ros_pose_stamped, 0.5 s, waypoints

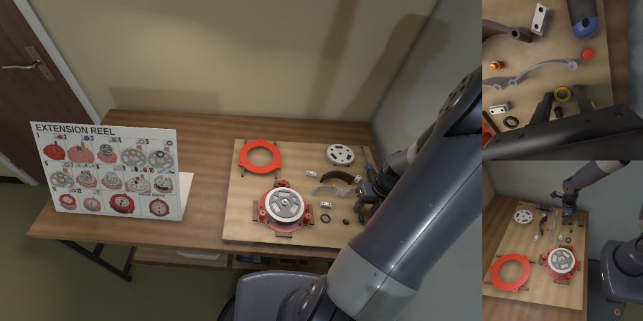R 388 -214 830, 0 0 -100, 0 -100 0, 43. Base. Camera 16 158 1511, 62 5 -78, 7 -100 0
pose: {position: {x: 0.3880, y: -0.2139, z: 0.8301}, orientation: {x: -1.000, y: -0.002, z: -0.002, w: 0.000}}
gripper: {position: 0.0433}
base: {forward: 0.0000, left: 0.0000, turn_left: 0.000}

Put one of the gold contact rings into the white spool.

pose: {position: {x: 0.3877, y: -0.2139, z: 0.8296}, orientation: {x: -1.000, y: 0.000, z: 0.000, w: 0.000}}
gripper: {position: 0.0000}
base: {forward: -0.0004, left: 0.0000, turn_left: 0.000}
